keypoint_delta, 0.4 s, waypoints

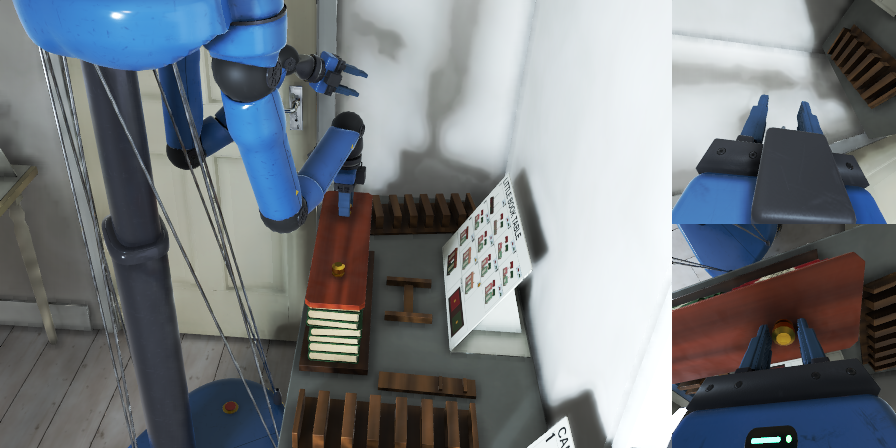R 41 977 1503, 0 100 0, 18 0 98, 38. L 68 734 1720, 82 42 39, -39 91 -16, 43. Base. Camera 1209, 1 57 82, 100 -2 0

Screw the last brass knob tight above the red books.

R500500500548501512452501487 L500500500 B500500500
